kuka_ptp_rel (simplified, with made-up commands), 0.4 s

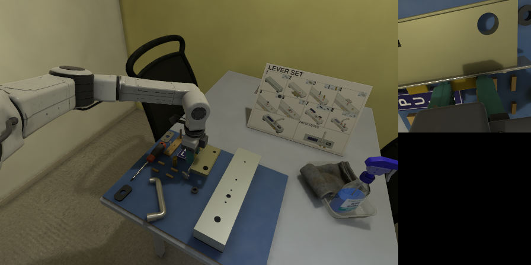R joints -8 72 100 84 -72 -79 38, 717 -307 821, 1 1 -100, -89 46 -1, 30. Torso joints 442. Base. Camera 165 -265 1415, 76 -8 -65, -5 -100 6

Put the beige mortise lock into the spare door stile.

PTP_REL {A1 -4.35, A2 -1.75, A3 5.28, A4 19.52, A5 5.56, A6 -2.12, A7 -14.43}
GRIP(0.0)
